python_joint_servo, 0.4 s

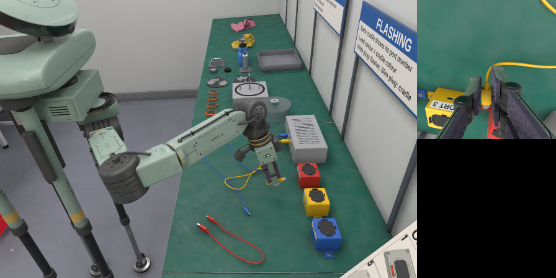R joints 67 99 -82 104 89 -84 29, 767 -131 870, 28 -5 -96, -15 98 -9, 11. Torso joints 582. Base. Camera 653 -841 1525, -8 82 -57, 99 4 -9
arm.servo_j([1.171, 1.733, -1.428, 1.815, 1.551, -1.474, 0.501])
arm.gripper.move(0.011)
torso.move(0.582)
base.move(0.000, 0.000, 0.000)

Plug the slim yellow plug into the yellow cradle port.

arm.servo_j([1.090, 1.692, -1.471, 1.500, 1.634, -1.571, 0.428])
arm.gripper.move(0.002)
